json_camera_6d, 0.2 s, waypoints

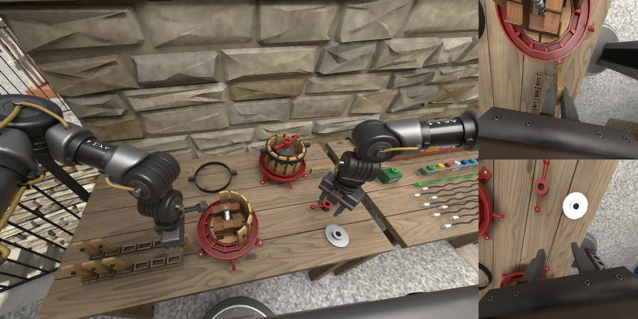R 306 161 619, -1 69 72, 65 55 -52, 50. L -177 240 559, -1 69 73, 17 72 -68, 11. Base. Camera 772, 0 -69 -73
{"right": {"position": [0.306, 0.161, 0.619], "rotation": [0.760, -0.467, 0.452, 0.650, 0.552, -0.522], "gripper": 0.050}, "left": {"position": [-0.177, 0.240, 0.559], "rotation": [0.985, -0.121, 0.124, 0.173, 0.716, -0.676], "gripper": 0.011}, "base": [0.000, 0.000, 0.000]}

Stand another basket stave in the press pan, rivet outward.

{"right": {"position": [0.306, 0.161, 0.619], "rotation": [0.760, -0.467, 0.452, 0.650, 0.552, -0.522], "gripper": 0.050}, "left": {"position": [-0.107, 0.243, 0.552], "rotation": [0.985, -0.123, 0.122, 0.174, 0.716, -0.676], "gripper": 0.000}, "base": [0.000, 0.000, 0.000]}
